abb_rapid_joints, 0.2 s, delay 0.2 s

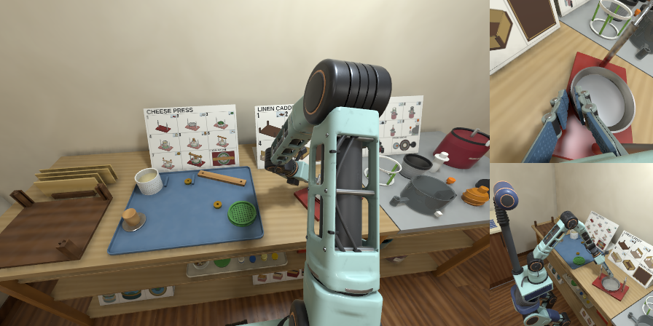R joints 14 37 12 113 93 -50 105, 543 -229 56, 24 -71 -67, -67 -62 42, 15. Torso joints 284. Base. Head -7 40. Camera 5 124 631, 77 -9 -64, -12 -99 0
MoveAbsJ [14.1,37.1,12.4,113.2,93.0,-50.3,104.8], vmax, fine, tool0;
g_MoveTo 15.0;
Set_torso [284.5];
Set_base [0.0,0.0,0.0];
Set_head [-7.0,39.5];

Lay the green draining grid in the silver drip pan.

MoveAbsJ [11.7,29.0,16.8,116.5,101.3,-51.0,104.3], vmax, fine, tool0;
g_MoveTo 24.0;
